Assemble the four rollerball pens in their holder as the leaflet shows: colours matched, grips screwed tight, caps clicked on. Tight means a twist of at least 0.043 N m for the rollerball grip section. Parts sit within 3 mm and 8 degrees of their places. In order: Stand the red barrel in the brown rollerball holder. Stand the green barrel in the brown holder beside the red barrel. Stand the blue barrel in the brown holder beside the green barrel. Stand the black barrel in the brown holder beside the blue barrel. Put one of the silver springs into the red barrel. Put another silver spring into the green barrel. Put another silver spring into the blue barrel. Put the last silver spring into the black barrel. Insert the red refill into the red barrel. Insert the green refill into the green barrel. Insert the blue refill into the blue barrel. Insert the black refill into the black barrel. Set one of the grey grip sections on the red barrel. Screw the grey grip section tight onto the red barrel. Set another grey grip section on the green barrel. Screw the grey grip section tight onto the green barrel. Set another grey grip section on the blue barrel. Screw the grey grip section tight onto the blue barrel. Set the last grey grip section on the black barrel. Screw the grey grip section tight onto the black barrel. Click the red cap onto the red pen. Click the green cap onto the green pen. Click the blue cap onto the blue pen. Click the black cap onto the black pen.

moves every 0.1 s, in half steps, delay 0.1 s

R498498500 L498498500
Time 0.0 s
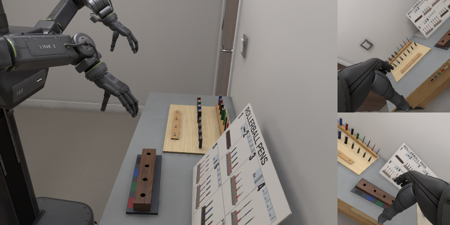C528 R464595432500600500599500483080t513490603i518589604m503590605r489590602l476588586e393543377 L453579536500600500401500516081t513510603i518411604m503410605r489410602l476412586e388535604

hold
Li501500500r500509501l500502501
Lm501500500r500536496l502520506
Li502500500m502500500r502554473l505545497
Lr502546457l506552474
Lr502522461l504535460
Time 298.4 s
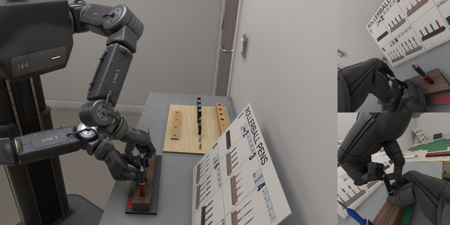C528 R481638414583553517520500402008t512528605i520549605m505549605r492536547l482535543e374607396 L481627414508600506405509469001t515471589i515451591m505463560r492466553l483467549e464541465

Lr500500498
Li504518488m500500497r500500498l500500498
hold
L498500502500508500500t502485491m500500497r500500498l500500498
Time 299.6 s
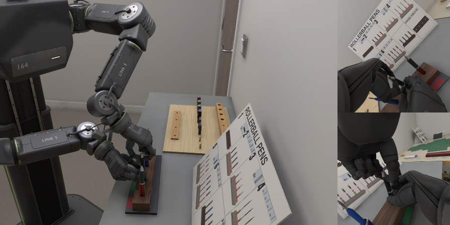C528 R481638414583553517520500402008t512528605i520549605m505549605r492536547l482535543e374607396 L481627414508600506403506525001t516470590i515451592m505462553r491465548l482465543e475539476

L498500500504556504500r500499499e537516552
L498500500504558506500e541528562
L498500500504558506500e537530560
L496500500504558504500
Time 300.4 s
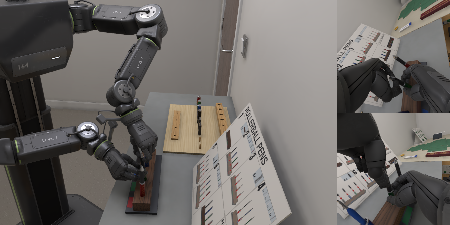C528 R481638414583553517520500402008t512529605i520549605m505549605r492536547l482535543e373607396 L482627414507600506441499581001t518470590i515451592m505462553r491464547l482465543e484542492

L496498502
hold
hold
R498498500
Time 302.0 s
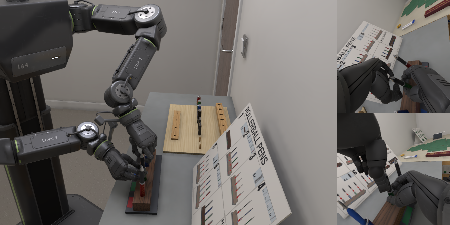C528 R481638414583553517520500402008t512528605i520549605m505549605r492536547l482535543e374607396 L482627414507600506430500572011t515477590i514443592m505463560r492466552l482466548e483543489

Lr500500502
Ll501500501
Lr500500502
hold
L498498500498488500500t500499500i500501499l500501501
L496500500496460498500t500496499i501504498m500500499l500501500
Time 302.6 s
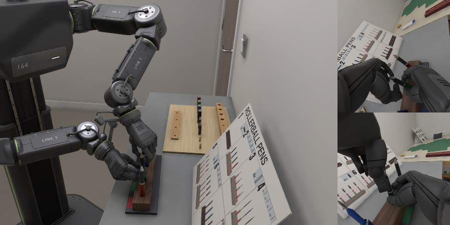C528 R481638414583553517520500402008t512528605i520549605m505549605r492536547l482535543e374607396 L482627414507600506430500571011t515477590i514443592m505464562r492466555l482467549e483543489

L494500500494432496500t500499500i500501500m500499500l500500501
L494500500494416494500t500497499i500503499m500500499r500500499l500500499e469524444
L494500500494410492500t500494498i500506498m500500497r500500498l501500498e458508432
L494498502494408492500t500501500i500500501m500500501r500500501l501500500e448494421
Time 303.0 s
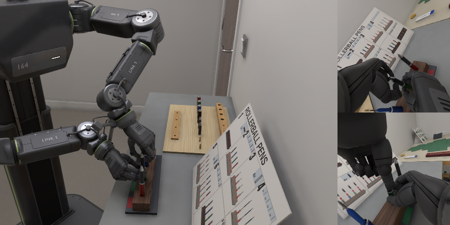C528 R481638414583553517520500402008t512528605i520549605m505549605r492536547l482535543e374607396 L482627414506600506408504539007t515475590i515446591m505464562r492466555l482467550e479546481

Re500498502 L494498502496408492500t500502501m500500501r500500501l500500501e436476415
Rt499517493m500491495 L496498502496408494500t500504502e423466414
L498496500496420494500t500501501i500499500e426472424
L498494498496448494500
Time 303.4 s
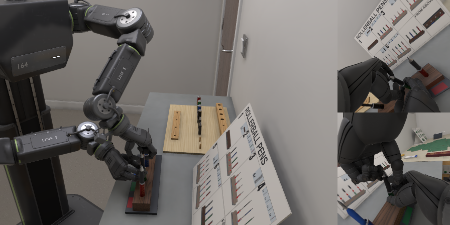C528 R481638413583553517520500402008t512528605i520549605m506549605r492536547l482535543e374608396 L481627414506600506403508479008t515475590i515445592m505464562r492467555l482467550e467542467

Lt500496500i500505500
Lt500495500
hold
Lt500498500i501505500
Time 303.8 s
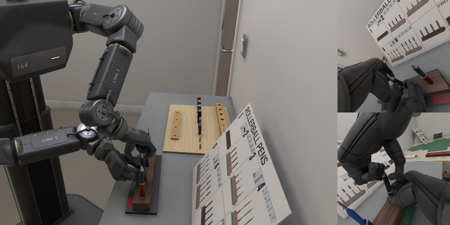C528 R481638414583553517520500402008t512528604i519548605m506549605r492536547l482535543e373607396 L481627414507600506405509469003t515472590i515449592m505464562r492467555l482467550e464541465

Lt500503500i500502499
Lt501495496i502508495m500500499r500500499l501500499
Rt501518494m498492497 Lt502488493i503514491m500500497r500500497l501500498
Lt502484491i504516489
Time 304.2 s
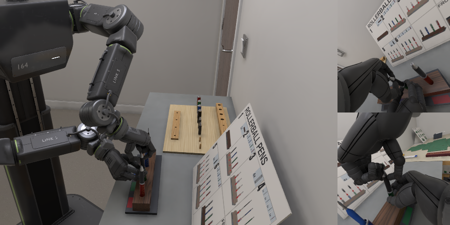C528 R481638413583553517520500402008t512528604i519548605m506549605r492536547l482535543e373607396 L481627414507600506405509469001t515471589i516451591m505464561r492467554l482467549e464541465

Lt502486492m500500497l501500498
Lt502484491i504517489m500500497r500500498l501500498
Rm500491496 Lr500500498
Lm500500497r500500498l500500498
Lr500500498l500500498
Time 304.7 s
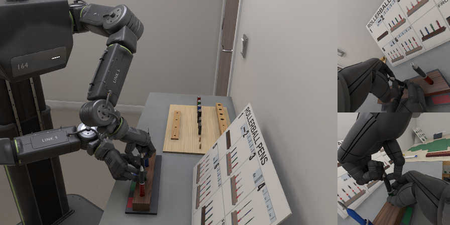C528 R481638414583553517520500402008t512528605i519548605m505549605r492536547l482535543e373607396 L481627414508600506405509469001t515471590i515451592m505464557r492467551l483467546e464541465

hold
L496498502500506502500m500500498r500500498l500500498
L498500502502524502500e515500513
L498500502502542504500e532502530
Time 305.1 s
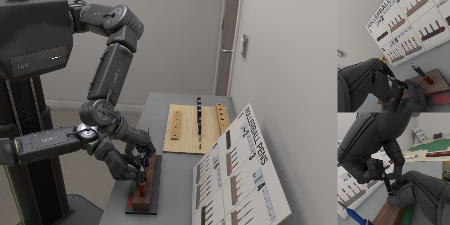C528 R481638413583553517520500402008t512528605i519548605m505549605r492536547l482535543e373607396 L481627414507600506404508473001t515471590i515451592m505464554r492467549l482467544e465541466

L498500502504554504500e540506540
L498500502504556504500m500499499r500499499l500499499
L498500500504558504500e536498542
L498498502498482498500e489504489
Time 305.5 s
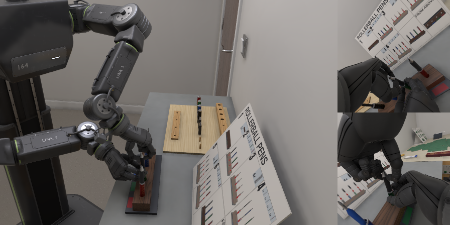C528 R481638414583553517520500402008t512528605i519549605m505549605r492536547l482535543e373607396 L481627414507600506400507506001t517470590i515451592m505463553r492466548l482466543e472540472

hold
R498498500 Lr499499499l500499500
hold
hold
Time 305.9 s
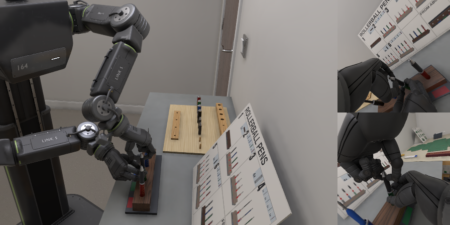C528 R481638413583553517520501402008t512528605i519548605m505549605r492536547l482535543e374608396 L481627414507600506401508489001t516470590i515451592m505463553r491465547l482465543e469541469

L498498502t500492496i502510495
L498496500t501500500i500501500r501501500l500501500e504512502
L498494500t500501500i500499500
L498494502500496500500i500500499
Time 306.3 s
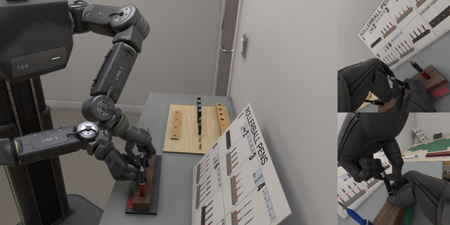C528 R481638413583553517520500402008t512528605i519548605m505549605r492536547l482535543e374608396 L481626414507600506401508489002t516471590i515450593m505463553r492466547l482466543e470542470

L498498502500478498500i500500499e479498479
L498502500500458496500t500501499i500499499e454494456
L496500498500462496500t499506501i499494500m500500502r500500501l501500501
L496498498500478498500i499493500m500500505r499499504l501500503
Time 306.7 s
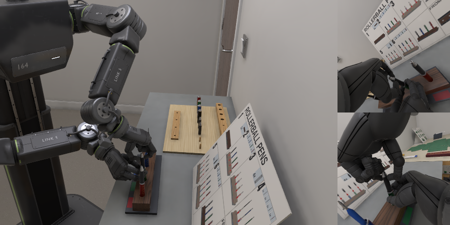C528 R481638413583553517520500402008t512528605i519548605m505549605r492536547l482535543e374608396 L481627414507599507405509472005t516473590i515449592m505463553r492466547l482466543e464541465

Lt499504501i500496500m500502506r499500504l500501503
L500498504t499500500m500501506l500501505
Li500501500m500500505r500499503
Lr500500503
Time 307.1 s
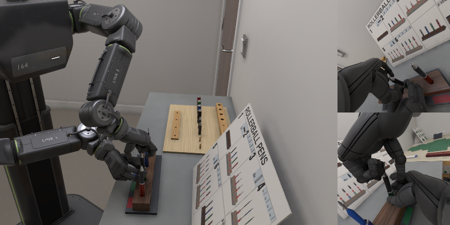C528 R481638413583553517520500402008t512528605i519548605m505549605r492536547l482535543e374607396 L481627414507599508405509469010t515477591i515444592m505464560r491466552l482467548e464541464

Lr500499503
Lr500501503l500500502
L500500504498500500500t500498499i500503499r500500501l500500501
Lt500498500i500503500r500501501
L500500504t500496500i501505500
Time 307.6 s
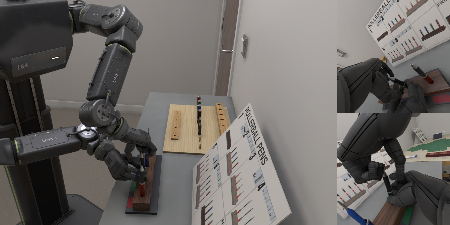C528 R481638413583553517520500402008t512528605i519548605m505549605r492536547l482535543e374608396 L481627414507600507405509469007t515475590i515447591m505463562r492466555l482467550e464541464

L498500502498500500500i501505500
Lt500497500i501505500
L498498502i500505500
Lt500498500i499500500
Lt500498498i500505497
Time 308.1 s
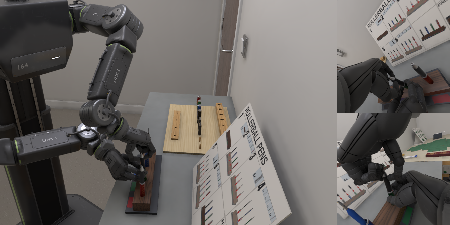C528 R481638413583553517520500402008t512528605i519548605m505549605r492536547l482535543e374607396 L481627414507600506405508469002t515472591i515451592m505463562r492467555l482467550e464541465

Lt501491494i502511493m500500498r500500498l501499498
Lt502485491i504517489m500500497
Lt502485491i504517489r500500497
Lt502483490i504518488m500500497l500500498
Lr500500498
Lm500500497r500500498l500500498
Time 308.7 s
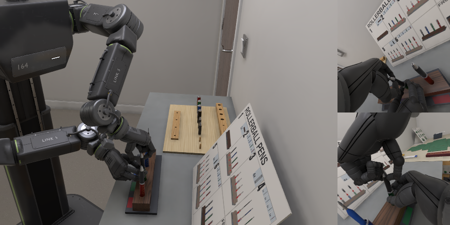C528 R481638413583553517520500402008t512528605i519548605m505549605r492536547l482535543e374607396 L481627414507600506405508469001t515471590i515452592m506463557r492467551l482466546e464541465

Lr500500498l500500498
hold
Lm500500498r500500498l500499498
L498500502500502502500
L498500502502520502500e515504513
L498500502502538504500m500499498r500499498l500499498e529506527
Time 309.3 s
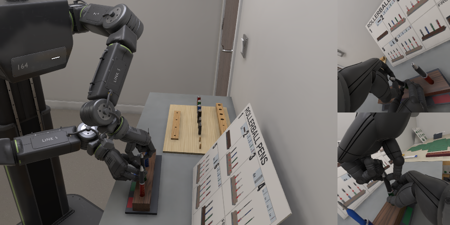C528 R481638413583553517520500402008t512528605i519548605m505549605r492536547l482535543e374608396 L481627414506600506404508472001t515471590i515452592m506463555r492467549l482466544e465541465

L498500502504552504500e540510538
L500500500504556504500
L498500500504556504500e534500538
L498500500502558504500r500499500
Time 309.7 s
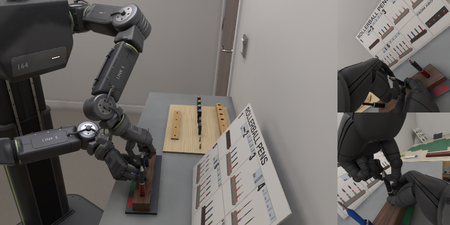C528 R481638414583553517520500402007t512529605i519549605m505549605r492536547l482535543e374607396 L482627414507600507400506503001t516471590i515452592m506462553r492466548l482465542e471541472

L498500498502558506500
L498500498504558506500e530500538
L498500498504558506500e534512546
L498500498502556504500t499484490r499499499e539526556
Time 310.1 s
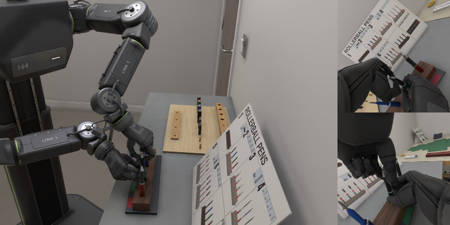C528 R481638414583553517520500402007t512529605i519548605m505549605r492536547l482535543e374608396 L482627414506600508407503537001t517471590i515452592m506462553r492465548l482465542e477540479

L498500498502544504500e530530544
L498498500500488498500e491494488
hold
hold
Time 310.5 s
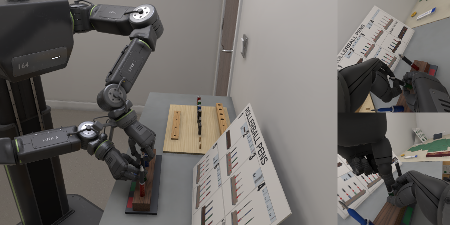C528 R481638414583553517520500402007t512528605i519548605m505549605r492536547l482535543e373608396 L482627414506600507410503543001t517471590i515452592m506462553r491464547l481465542e478541480

Li504519486
hold
Lt499489494i503513491
R500498500t500515495i499494498m500493497 Lt500497499i501503499
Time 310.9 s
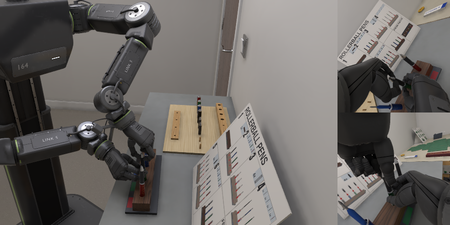C528 R482638414583553517520500402007t513528605i519548605m505549605r492536547l482535543e374608396 L482627414507600507409503540001t516471590i515452592m506462553r491464547l481465542e478540480

R502498502t500510497i499496499m500495498 L496496500t500501500i500499500
R504498502t500502500i500499500m500499500 L498494502t500502500i500498500
Rt500499500i500501500m500501500 L498490502t500502500i500498500
Rt500499500i500502500m500501500 L498482502t500503499i500498499
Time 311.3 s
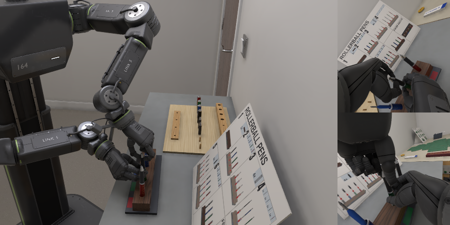C528 R482637414583553517520500402010t512526605i520549605m505549605r492536547l482535543e374608396 L482626414507599508409503540004t517472590i515449593m506462553r491464547l481465542e478540480

R496500500t500499500i500503500m500502500 L500468502t499506500i499493499m500501502r500500501l500500501
R484500499t500498499i500503500m500503500 L502452506500502502500t499505500i499493498m500501505r501503503l501502504
R468498496t501494499i500507500m500507500r500500501l500500501 L509446516t498503500i499496499m500502506r500502505l500501503
R454498492t501493499i500507500m500507500r500499505l501498502 L518458535498506502500m500501506r500501503l501502505
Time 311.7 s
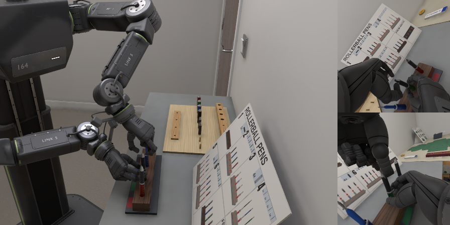C528 R480638413583553517520500402016t512524605i519552605m505553605r492536547l482535543e372608396 L482619415506600508409502541012t516477590i514443591m506464557r492466550l482466545e479535483

R448498495t500495500m500506500r500499504l500498504 L533474554498508500500t499500500m500500505r500500502e527470561
R456500508t500498500l500499503 L548492576498510502500r500499503l500500503e534478580
R471500528r500498503l500500502 L557504589498510502500l500500501e541500602
R491500553500502500500t500501500r500498503l500501503e498526540 L563512599498512504500r500499503l500500501e544524622
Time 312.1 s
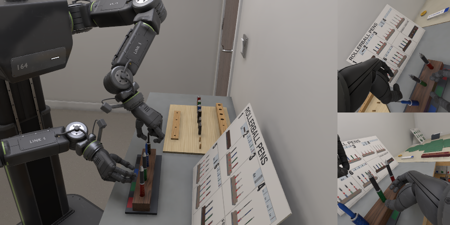C528 R472638414583553517520501402026t513519604i519558605m505559605r492534551l482533546e366608394 L490616426506600506411502546011t515477590i514443591m506464562r491466553l482467549e485532496

R504498568e505540566 L563518603498512504500r500500502e539540634
R510498572r500500502e506542580 L566520605498512502500l501500501e529548639
R507500564l500500501e504536574 L564522605498512502500e517544635
R504500546r500501502l501499501e503524558 L563522603498512502500e505544632
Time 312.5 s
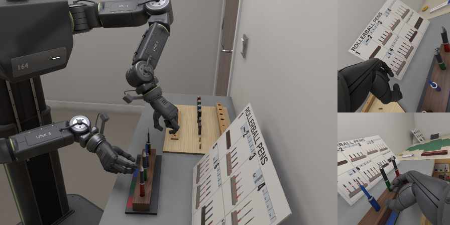C528 R473637425583553517519501402026t513520604i519558605m505559605r492533554l482534549e366615406 L502620444504600504415501553011t515477590i514443591m506464562r492466555l482467549e491539520

R501500528r500501501e502516540 L563522601498512502500e494536622
R501500514 L563522599498512502500e486530613
L563522599498512502500e480528607
L563522601498512502500
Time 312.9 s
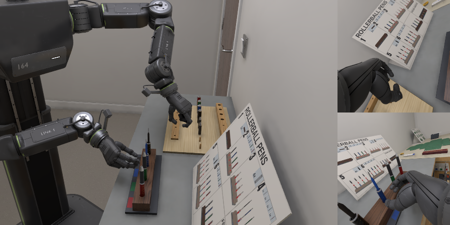C528 R474638429583553517519501402026t513520604i519558605m505559605r492534555l482533550e366617411 L513624461503600503419501559011t515477590i514443591m506464562r492466555l482467550e489545541

R496498500500502500500 L563522601498512502500
L563520601498512502500e470512576
L561520597498512502500e471516564
L557520591498512502500e475516551
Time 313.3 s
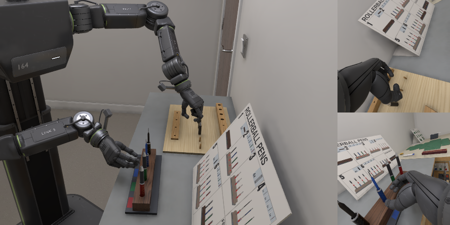C528 R474637429583553516518501402026t513520604i519558605m505559605r492534555l482533550e366617411 L525628479501600501424500565011t515477590i514443591m506464562r492466555l482467550e484547556

L548522580498510502500e482510535
L537526560498508502500e489510519
L524532541498506500500e498514502
L513528521500504500500e500516498
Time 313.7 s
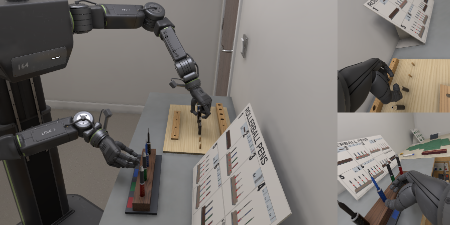C528 R474637429583553516518501402026t513520604i519558605m505559605r492534555l482533550e366617411 L533633491499600500428500569011t515477590i514443591m506464562r492466555l482467550e481550561

L503522510
L498512502
R498498500
hold
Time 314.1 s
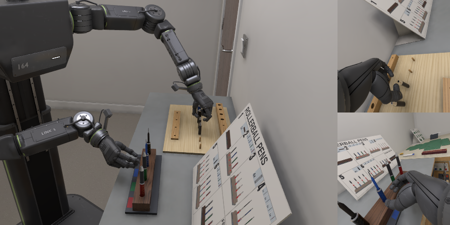C528 R474638429583553516518501402026t513520604i519558605m505559605r492534555l482533550e366617411 L533636492499600500429500570011t515477590i514443591m506464562r492466555l482467550e481551560

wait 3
L496498498
L496498496
hold
L496498498
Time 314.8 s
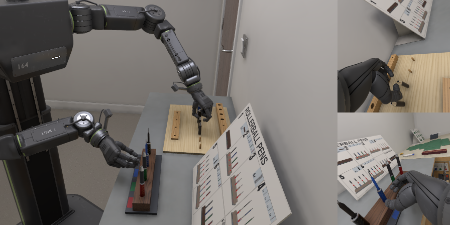C528 R474638429583553516518501402026t513520604i519558605m505559605r492534555l482533550e366617411 L533636492499600500429500570011t515477590i514443591m506464562r492466555l482467550e481551560

hold
hold
R508500502 L498510500
R518500503500498500500 L498522498
R532500504 L498536498
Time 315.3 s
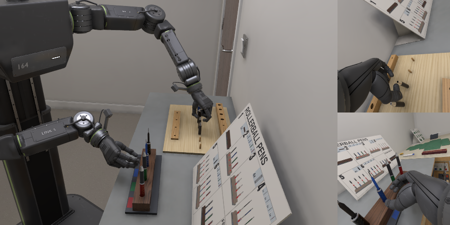C528 R475638429583553516518500402026t513520604i519558605m505559605r492534555l482533550e368617412 L533637492499600500429499570011t515477590i514443591m506464562r492466555l482467550e482552559

R536498504 L498540498
R532498504 L498536498
R522498505 L498526500
R510498503 L496512498
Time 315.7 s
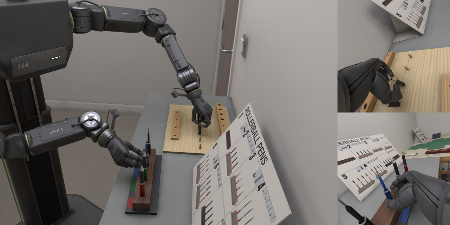C528 R481638430583553516519500402026t513520604i519558605m505559605r492534555l482533550e373616414 L533644491499600500429499570011t515477590i514443591m506464562r492466555l482467550e483555557

R504498500500500498500 L496504500500500498500
R498498498
Rt500503500i500499500m500497500 Lt500498500i500502500
Rt500505500i500497500m500495500 Lt500495500i501505500
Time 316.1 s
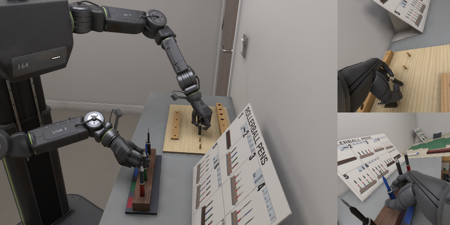C528 R482638431583553517519500402026t513520604i519558605m505559605r492534555l482533550e373616414 L533645491500600500429500570011t515477590i514443591m506464562r492466555l482467550e483556556

Rt500505500
Rt500504500i500497500m500495500 Li501505500
Rt500504500i500497500m500495500 Li500505500
Rt500504500i500497500m500495500 Li500505500
